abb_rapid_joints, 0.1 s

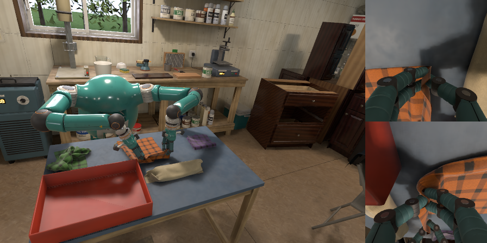R joints 118 44 -72 94 97 -65 -107, 526 88 45, 5 47 -88, -100 -3 -7, 0, tips 0 -7 144, 12 6 146, -12 5 145. L joints 114 80 -74 108 -81 83 55, 524 231 39, 7 -8 -99, 100 2 7, 0, tips 0 4 143, 12 -5 144, -12 -6 146. Torso joints 322. Base. Camera 1330 -113 689, -79 40 -46, 40 91 11
T_ROB_R: MoveAbsJ [117.9,43.6,-72.0,93.7,96.6,-64.9,-107.0], vmax, fine, tool0;
T_ROB_R: g_MoveTo 0.0;
T_ROB_R: Set_thumb [0.0,-6.6,143.8];
T_ROB_R: Set_index [11.5,5.7,145.6];
T_ROB_R: Set_middle [-11.5,5.3,145.4];
T_ROB_L: MoveAbsJ [114.2,80.4,-74.1,108.2,-81.0,82.7,55.1], vmax, fine, tool0;
T_ROB_L: g_MoveTo 0.0;
T_ROB_L: Set_thumb [0.0,4.0,142.8];
T_ROB_L: Set_index [11.5,-4.8,144.5];
T_ROB_L: Set_middle [-11.5,-5.5,145.7];
Set_torso [321.8];
Set_base [0.0,0.0,0.0];

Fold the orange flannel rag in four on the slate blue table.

T_ROB_R: MoveAbsJ [118.0,43.6,-72.0,93.8,96.6,-65.0,-106.9], vmax, fine, tool0;
T_ROB_R: Set_thumb [0.0,-8.6,144.3];
T_ROB_R: Set_index [11.5,8.8,145.6];
T_ROB_R: Set_middle [-11.5,8.8,145.4];
T_ROB_L: MoveAbsJ [114.2,80.2,-74.0,107.7,-81.0,82.9,54.9], vmax, fine, tool0;
T_ROB_L: Set_thumb [0.0,9.0,144.3];
T_ROB_L: Set_index [11.5,-8.8,145.5];
T_ROB_L: Set_middle [-11.5,-8.6,145.7];
Set_base [0.0,0.2,0.0];
